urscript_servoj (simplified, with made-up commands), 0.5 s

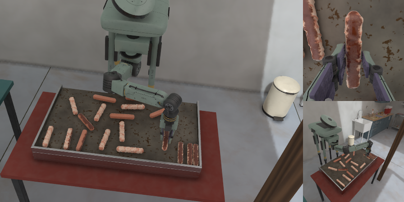R joints 16 111 -84 78 110 -100 68, 733 250 76, -1 0 -100, -5 -100 0, 28. Torso joints 569. Base. Camera 1789 153 1284, -74 0 -68, -8 99 9
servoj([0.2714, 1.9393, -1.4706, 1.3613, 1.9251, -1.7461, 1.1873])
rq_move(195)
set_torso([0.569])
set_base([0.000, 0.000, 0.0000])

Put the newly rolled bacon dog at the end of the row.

servoj([0.2130, 1.9244, -1.4988, 1.2988, 1.8978, -1.7309, 1.1276])
rq_move(200)
set_base([0.000, 0.000, -0.0001])
